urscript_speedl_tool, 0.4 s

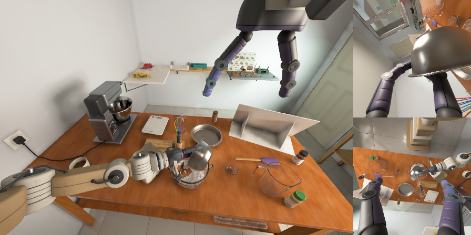R 134 112 229, 0 100 0, -100 0 3, 126, tips 0 -74 146, 0 74 147. L 97 418 331, 92 10 38, -23 92 30, 0, tips 0 8 144, 0 -5 145. Base. Head 1 38. Camera 726, 0 62 79, 100 0 0

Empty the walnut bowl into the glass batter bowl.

speedl(in_tool([0.000, 0.001, 0.000, 0.00, 0.00, 0.00]), a=5) # right
rq_move(0) # right
set_thumb([0.000, 0.000, 0.000]) # right
set_index([0.000, 0.000, 0.000]) # right
speedl(in_tool([-0.048, 0.018, -0.027, 0.28, -0.29, -0.45]), a=5) # left
rq_move(255) # left
set_thumb([0.000, 0.000, 0.000]) # left
set_index([0.000, 0.000, 0.000]) # left
set_base([0.000, 0.000, 0.000])
set_head([0.00, 0.00])
